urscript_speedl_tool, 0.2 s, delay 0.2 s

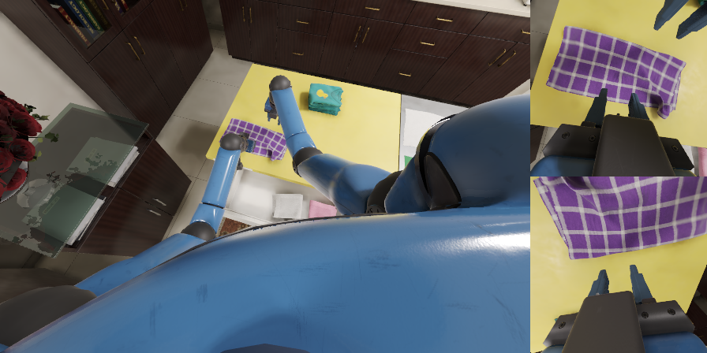R 42 729 629, -4 99 17, -93 -10 36, 40. L -78 742 503, 17 81 56, 96 0 -29, 40. Base. Camera 1637, 0 91 42, 100 0 0

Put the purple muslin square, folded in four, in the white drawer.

speedl(in_tool([0.000, 0.000, 0.000, 0.00, 0.00, 0.00]), a=5) # right
rq_move(147) # right
speedl(in_tool([0.015, 0.047, 0.011, -0.04, 0.01, 0.07]), a=5) # left
rq_move(146) # left
set_base([0.000, 0.000, 0.09])
